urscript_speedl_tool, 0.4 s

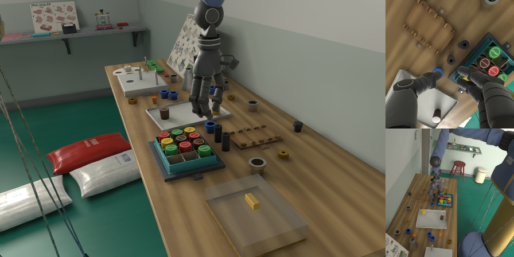R 36 359 838, 0 100 -1, -57 -1 -82, 34, tips 0 -29 177, 15 28 178, -15 28 178. Camera 460, -2 45 89, 100 4 0

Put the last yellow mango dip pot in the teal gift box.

speedl(in_tool([-0.101, -0.211, 0.000, 0.00, 0.00, -0.04]), a=5)
rq_move(198)
set_thumb([0.000, 0.000, 0.000])
set_index([0.000, 0.000, 0.000])
set_middle([0.000, 0.000, 0.000])
